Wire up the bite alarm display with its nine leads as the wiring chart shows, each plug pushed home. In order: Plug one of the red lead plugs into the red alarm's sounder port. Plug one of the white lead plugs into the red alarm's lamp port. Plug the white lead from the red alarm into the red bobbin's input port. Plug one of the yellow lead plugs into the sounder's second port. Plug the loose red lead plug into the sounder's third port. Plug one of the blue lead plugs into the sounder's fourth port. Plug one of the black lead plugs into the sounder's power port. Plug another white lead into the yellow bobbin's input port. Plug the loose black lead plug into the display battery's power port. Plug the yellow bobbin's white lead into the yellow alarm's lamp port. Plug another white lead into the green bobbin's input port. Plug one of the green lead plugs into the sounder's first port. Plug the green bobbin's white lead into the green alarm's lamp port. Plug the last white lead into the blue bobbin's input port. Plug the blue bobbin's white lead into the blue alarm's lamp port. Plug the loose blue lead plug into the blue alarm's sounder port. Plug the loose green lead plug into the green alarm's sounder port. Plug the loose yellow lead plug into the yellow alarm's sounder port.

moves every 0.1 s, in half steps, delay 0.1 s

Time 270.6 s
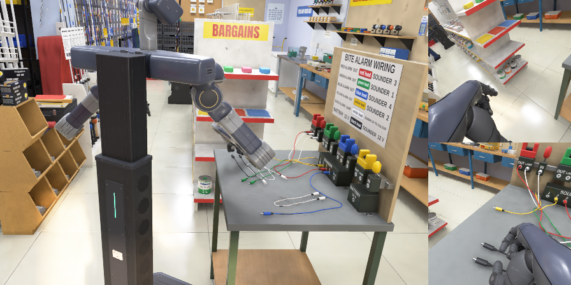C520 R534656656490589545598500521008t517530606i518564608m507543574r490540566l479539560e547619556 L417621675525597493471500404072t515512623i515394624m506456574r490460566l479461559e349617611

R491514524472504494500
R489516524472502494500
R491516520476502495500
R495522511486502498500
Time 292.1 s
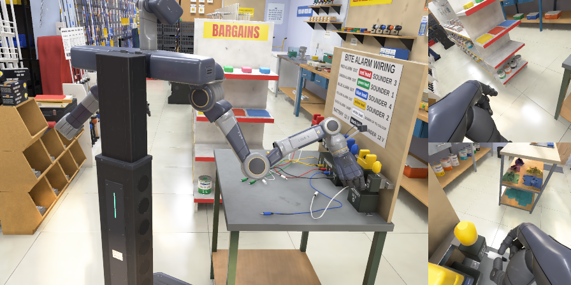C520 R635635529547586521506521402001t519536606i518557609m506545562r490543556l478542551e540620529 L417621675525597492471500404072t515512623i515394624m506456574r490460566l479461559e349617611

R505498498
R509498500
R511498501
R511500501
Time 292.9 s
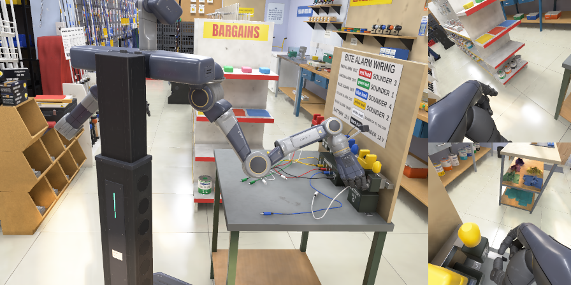C520 R636635529547586521505521402000t519536606i518557609m506545562r490543556l478542551e541619529 L417621675525597492471500404072t515512623i515394624m506456574r490460566l479461559e349617611

hold
hold
R503500499t502515491i503485490
R500500500t501505497i501494497
R498498499t500499500i500501500
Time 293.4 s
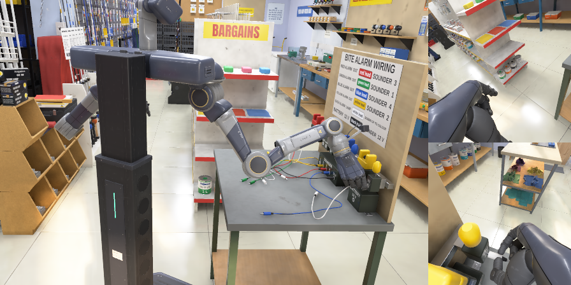C520 R636635529547586521506521402000t519536606i518557609m506545562r490543556l478542551e541619529 L417621675525597492471500404072t515512623i515394624m506456574r490460566l479461559e349617611

R500498500500502500500t500498500i499502500
R498504499501510498500t500496501i500504500
R496508498500518496500t500496500i499505500
R496506498499514497500t499498500i499505499m500499504r500499502l500499501
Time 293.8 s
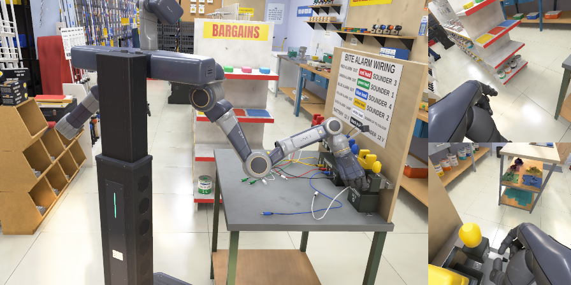C520 R636636529548585520503521402003t519534606i518559609m506545562r490543556l478542551e541619530 L418621675525597493471500404072t515512623i515394624m506456574r490460566l479461559e349617611

Ri500503499m500499505r500500503
Rt499500500i500501499m500498507r500498505l501498505
Rt499504500i501495499m500500509r500497508l501498508
R498498499t499505500m500500507
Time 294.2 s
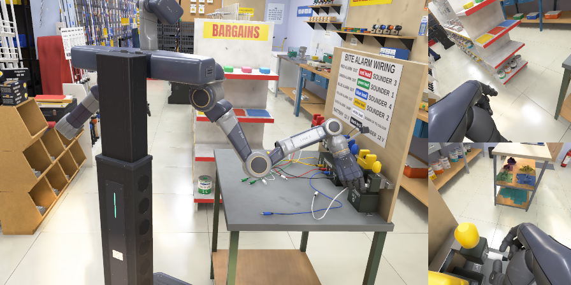C520 R636637529550585516497521402007t518532606i518564608m506544568r490543559l478541553e541620531 L417621675525597492471500404072t515512623i515394624m506456574r490460566l479461559e349617611

Ri500495500
Rt500498500i501495500
Rt500500499i500497499
Rt501508494i502491494m500500497r500501498l500500498
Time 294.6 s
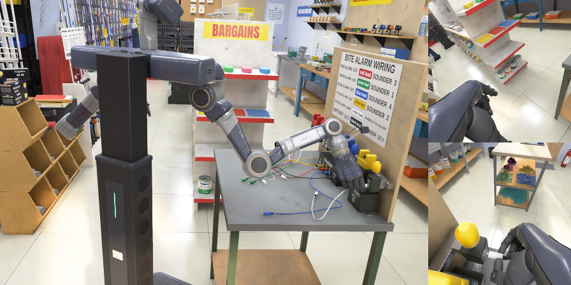C520 R636636529550585516497520402002t518535607i518559608m506543574r490540566l479539559e541620531 L417621675525597492471500404072t515512623i515394624m506456574r490460566l479461559e349617611

Rt502517490i503487490r500500497
Rt502518489i503485490m500500497l501500497
Rt502518489i503484490m500500497r500500497
R501498498t502519489m500500497r500500497l501501498
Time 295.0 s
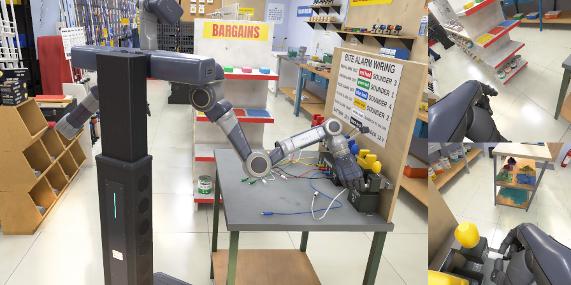C520 R636637529550585516497521402000t518535606i519557607m506544571r490540563l479539557e541620531 L417621675525597492471500404072t515512623i515394624m506456574r490460566l479461559e349617611

R504498497i503483489m500500497r500500497l501500498
R507496499m500500497r500500497l500500498
R511496501500502500500
R513496500m500500497r500501497l500500498
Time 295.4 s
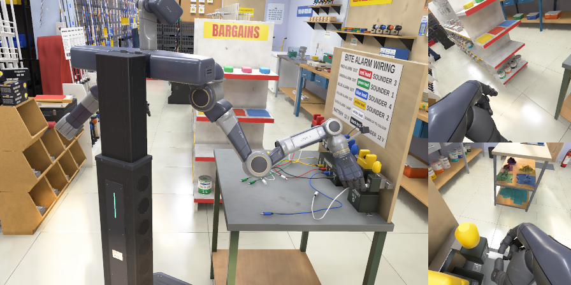C520 R636636529550585516497520402000t517536606i519557608m506544568r490540560l479540555e542619531 L417621675525597492471500404072t515512623i515394624m506456574r490460566l479461559e349617611

R513498500
R513498501501500498500t505518489m500500497l500501498
R514498502
R515498500m500501498r499501499
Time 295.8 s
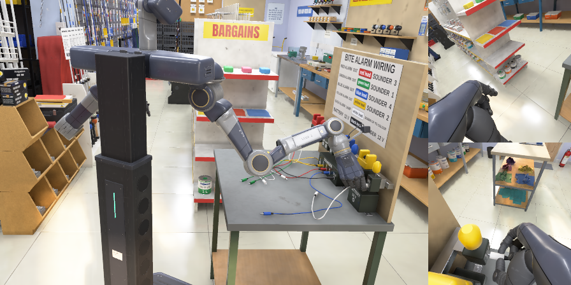C520 R637636529550585516496521402000t515536605i519557608m507544565r491541557l479540552e543618532 L417621675525597492471500404072t515512623i515394624m506456574r490460566l479461559e349617611

R515498500
R515498500t506517490r499502499l500501499
R517498501
R515498500
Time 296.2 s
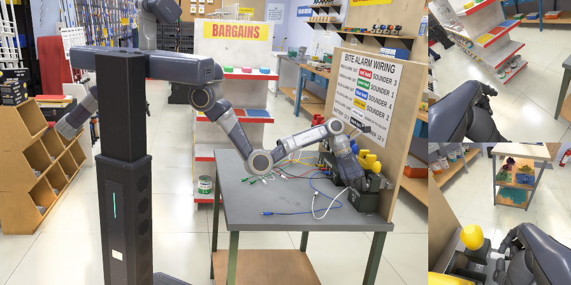C520 R638636530551585516496521402000t515537605i519557608m506545563r490541556l478541552e543618532 L417621675525596492471500404072t515512623i515394624m506456574r490460566l479461559e349617611

R513496500
hold
R515496500
hold
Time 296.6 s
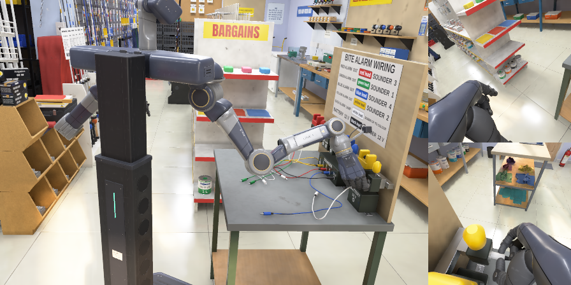C520 R639636530550585516496521402000t515537605i519557608m506545563r490543556l478542551e544618532 L417621675525596492471500404072t515512623i515394624m506456574r490460566l479461559e349617611

R513496500
R507498499e502496492
R499498497
R499498497
R499498497
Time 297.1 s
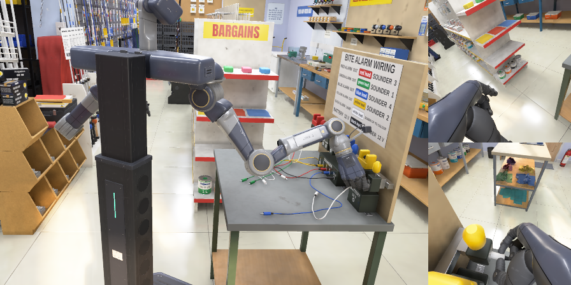C520 R638636530551585516496521402000t515536605i519557608m506545563r490543556l478542551e543618531 L417621675525597492471500404072t515512623i515394624m506456574r490460566l479461559e349617611

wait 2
Rt502509495i502490494
Rt499500500i500499500
Rt500498500i500501500
Rt500497500i499503500
Rt500496500i499504500
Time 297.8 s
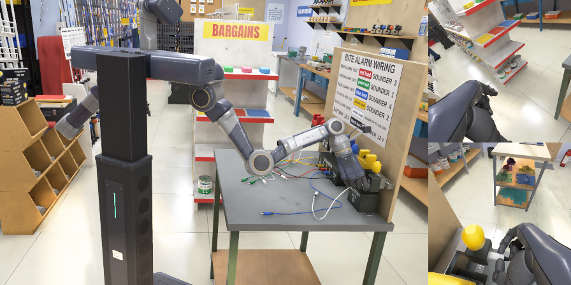C520 R638636529551585516496521402001t515535606i519557608m506545563r490543556l478542551e543618531 L417621675525597492471500404072t515512623i515394624m506456574r490460566l479461559e349617611

R498500499t500496501i499504500
Rt500498500i499504500m500500502r500499501l500499501
Rt501499500m500499506r500497503
Rt502500500r500498506l501498505
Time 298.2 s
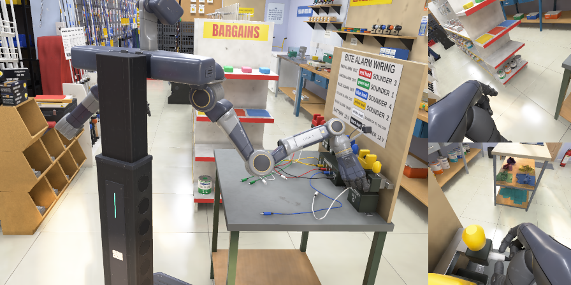C520 R639636529551585516496521402008t515531606i518562608m506545563r490542556l478541551e543618531 L418621675525597492471500404072t515512623i515394624m506456574r490460566l479461559e349617611

Rm500500506r500499504l501499504
Rm500500506r500500503l501498504
Rr500500502l500500504
R496496498m500500503r500500502
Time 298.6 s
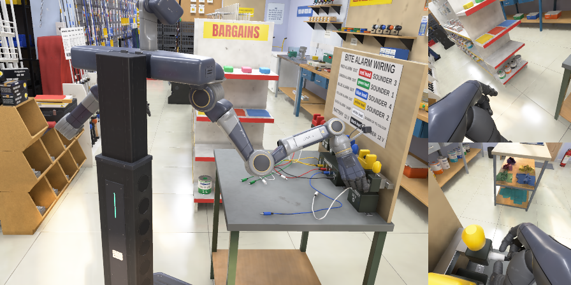C520 R638636530551585516496521402008t517531606i518564608m506544571r490540561l479539556e543618531 L417621675525597492471500404072t515512623i515394624m506456574r490460566l479461559e349617611

R495492497r500500502
R490486498r500500502l501500501
R481478498r500500502l501500501
R470472504500496500500r500500502
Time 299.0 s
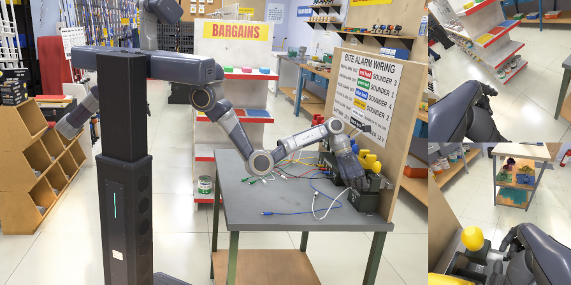C520 R638635529551585516496521402008t517531606i518564608m507544574r490540564l478539559e543618531 L417621675525597492471500404072t515512623i515394624m506456574r490460566l479461559e349617611

R460472515500492500500
R453480531498486499500
R447490548497478501500
R447502561497472501500e463526503
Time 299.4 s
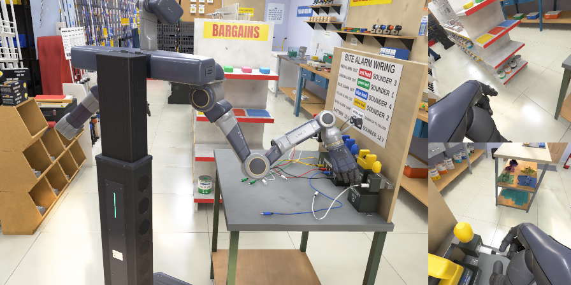C520 R630629533550585519502520402008t517531606i518564608m507544574r490540566l479539560e539621530 L417621675525597493471500404072t515512623i515394624m506456574r490460566l479461559e349617611

R449510571496466500500
R449514576496464500500
R450516578496464498500
R450518578498466499500e458526514
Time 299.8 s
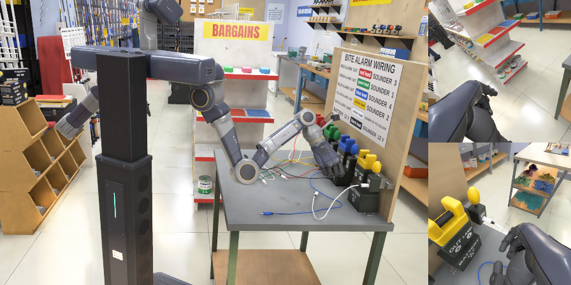C520 R618631549544585527526517405008t517531606i518564608m507544574r490540566l479539560e530628532 L417621675525597493471500404072t515512623i515394624m506456574r490460566l479461559e349617611

R450516578498466499500e459522512
R450516578496464498500e459520516
R450516578496464498500e458520518
R450516578499464497500e459518516
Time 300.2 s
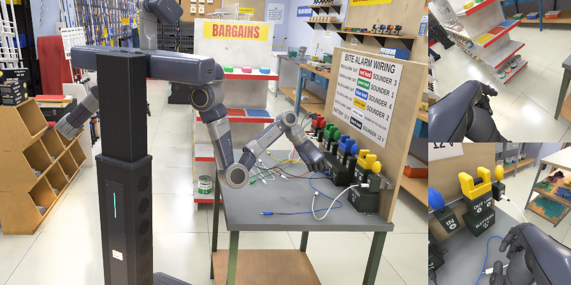C520 R607635567537586536551514415008t517531606i518564608m507544574r490540566l479539560e521633536 L417621675525597492471500404072t515512623i515394624m506456574r490460566l479461559e349617611

R450516578499464497500
R450516578497466496500
R450516578497466496500
R450516578499464497500
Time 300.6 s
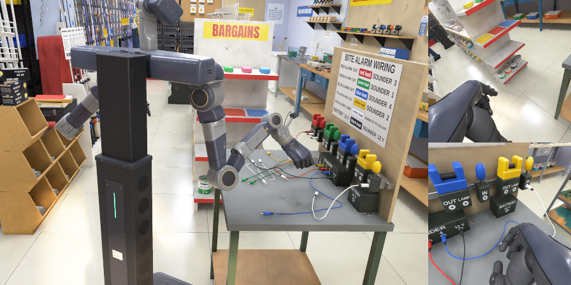C520 R595639586528586543572511432008t517531606i518564608m507544574r490540566l479539560e512637540 L417621675525597492471500404072t515512623i515394624m506456574r490460566l479461559e349617611

R450516578499464497500
R452518579499464497500e478504510
R452518579499464497500e484502506
R451516576499466497500e488502507
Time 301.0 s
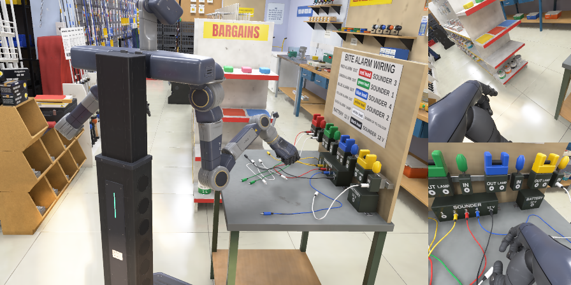C520 R584643604517586548588508454008t517531606i518564608m507544574r490540566l479539560e505638544 L417621675525597492471500404072t515512623i515394624m506456574r490460566l479461559e349617611

R450516578499466497500e493500506
R452516579500464496500e504500502
R452516579500464496500
R452516579500466496500
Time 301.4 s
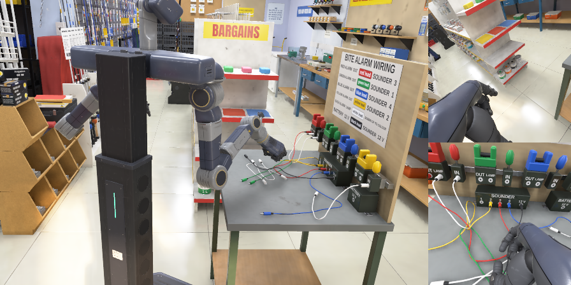C520 R574646620508587549597506475008t517531606i518564608m507544574r490540566l479539560e504638545 L417621675525597492471500404072t515512623i515394624m506456574r490460566l479461559e349617611

R451516581502466496500
R451516581502466496500
R452516579502468496500e556486508
R455516574501472498500e558484514
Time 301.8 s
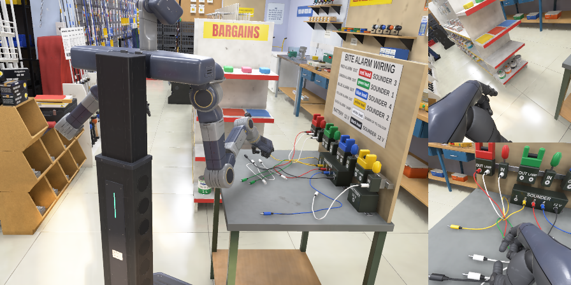C520 R561651641496587549600502505008t517531606i518564608m507544574r490540566l479539560e512637545 L417621675525597492471500404072t515512623i515394624m506456574r490460566l479461559e349617611

R459516565501478498500e547486522
R467512551503484499500e534490522
R478508534503490499500
R488504516
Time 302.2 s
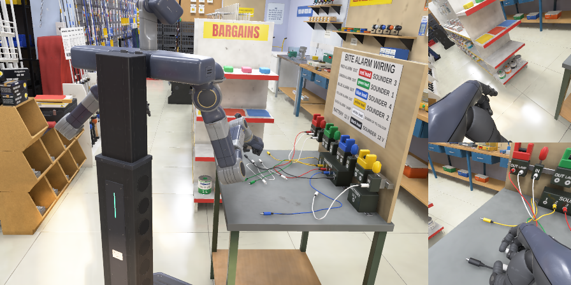C520 R552654656488587548597500523008t517531606i518564608m507544574r490540566l479539560e522634549 L417621675525597492471500404072t515512623i515394624m506456574r490460566l479461559e349617611

R496500505500498500500
hold
hold
hold
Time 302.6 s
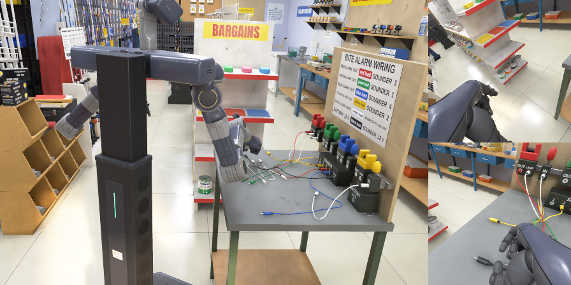C520 R551655658487587548597500525008t517531606i518564608m507544574r490540566l479539560e524634551 L417621675525597492471500404072t515512623i515394624m506456574r490460566l479461559e349617611

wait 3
R502500496
hold
R499500497
hold
R499498497
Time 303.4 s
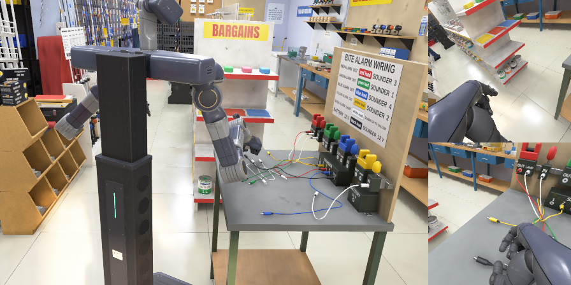C520 R551655658487587548597500525008t517531606i518564608m507544574r490540566l479539560e523634551 L417621675525597492471500404072t515512623i515394624m506456574r490460566l479461559e349617611

R503496488500498500500
R507492475498496499500
R512484459496490498500
R515476445495484497500
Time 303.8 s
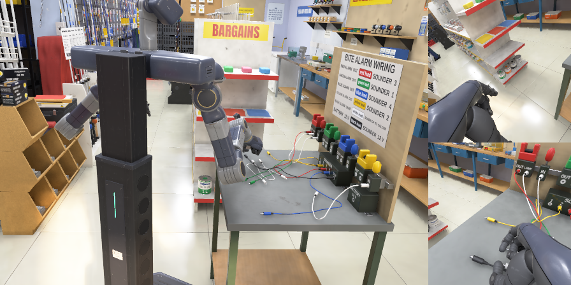C520 R551654655487587547596500527008t517531606i518564608m507544574r490540566l479539560e522634549 L417621675525597492471500404072t515512623i515394624m506456574r490460566l479461559e349617611

R519464436492480498500e501496461
R520454434490474498500e524486458
R521448437489470495500e541476460
R520442439489468495500e552468460
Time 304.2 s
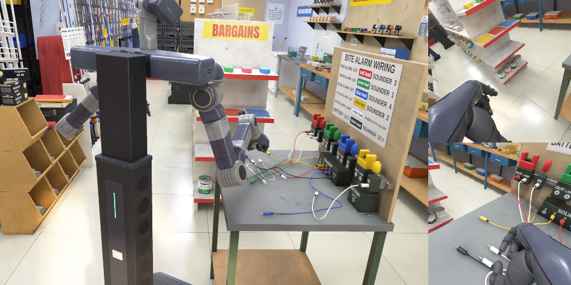C520 R556646640481590539590500544008t517531606i518564608m507544574r490540566l479539560e521634541 L417621675525597492471500404072t515512623i515394624m506456574r490460566l479461559e349617611

R519440440489468495500e556464460
R516440441490468493500e555460462
R516440441490468493500e551456462
R518440442490468493500e546454464
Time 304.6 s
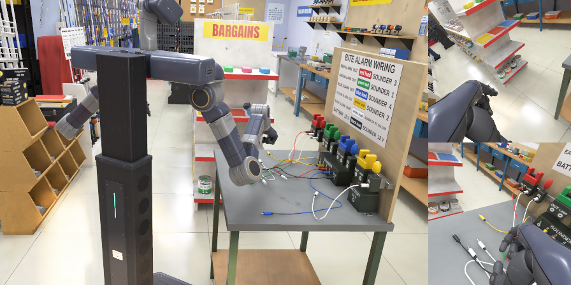C520 R559635629479594528579500562008t517531606i518564608m507544574r490540566l479539560e532626532 L417621675525597492471500404072t515512623i515394624m506456574r490460566l479461559e349617611

R515446449492472494500e539458469
R511456457494476495500e530464474
R510468469497484496500e520474481
R505478480499490497500
